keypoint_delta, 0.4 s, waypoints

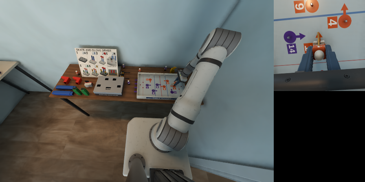R 380 711 543, -22 98 1, 5 0 100, 23. Base. Head 3 58. Camera 1584, 0 85 53, 100 0 0

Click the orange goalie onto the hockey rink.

R505507500500501523498501478 B500500500
